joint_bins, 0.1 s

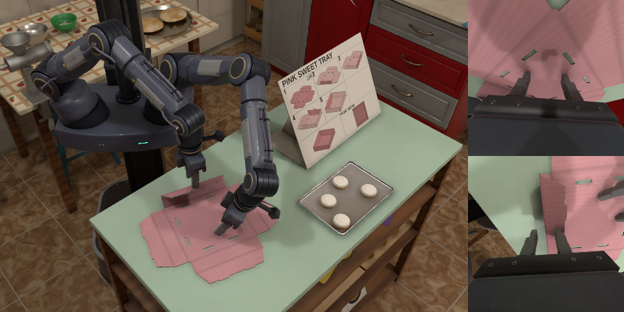R joints -62 70 -23 62 10 66 115, 413 224 65, 0 0 -100, 94 35 0, 33. L joints 29 55 21 62 -15 78 -123, 542 306 18, -19 -41 -89, 91 -41 0, 60. Torso joints 501. Base. Camera 1361 259 1064, -72 7 -69, 8 100 1

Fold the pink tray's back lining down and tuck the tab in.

130 132 128 124 128 127 127 79 128 128 128 128 128 128 128 139 128 128 128 128
